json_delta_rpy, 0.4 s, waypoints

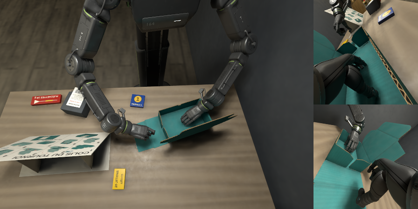R 483 -161 75, 12 29 -95, 36 88 31, 31, tips 13 9 91, 13 69 92, 5 37 62, -8 34 55, -18 33 50. L 425 95 14, 1 -1 -100, -26 97 -1, 69, tips 13 2 105, 18 -80 105, 3 -80 105, -11 -80 103, -23 -81 89. Base. Camera 675 -186 829, -41 13 -90, 23 97 4

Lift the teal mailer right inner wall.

{"right": {"position": {"x": -12.6, "y": -47.4, "z": -40.0}, "rotation": {"roll": -3.0, "pitch": 1.0, "yaw": -1.0}, "thumb": {"thumb_x": -0.1, "thumb_y": 0.2, "thumb_z": 0.0}, "index": {"index_x": 0.1, "index_y": -0.3, "index_z": -0.1}, "middle": {"middle_x": 0.0, "middle_y": -0.4, "middle_z": -0.9}, "ring": {"ring_x": 0.2, "ring_y": 0.1, "ring_z": -0.2}, "little": {"little_x": 0.2, "little_y": -0.5, "little_z": -0.2}}, "left": {"position": {"x": -2.0, "y": 1.0, "z": -12.5}, "rotation": {"roll": 0.8, "pitch": 0.8, "yaw": 0.2}, "grip": 0.92, "thumb": {"thumb_x": 2.9, "thumb_y": -1.2, "thumb_z": 0.4}, "index": {"index_x": 0.1, "index_y": -0.1, "index_z": 0.0}, "middle": {"middle_x": -2.0, "middle_y": -13.9, "middle_z": 0.1}, "ring": {"ring_x": 0.1, "ring_y": 0.2, "ring_z": 0.0}, "little": {"little_x": 0.2, "little_y": 0.1, "little_z": -0.2}}}
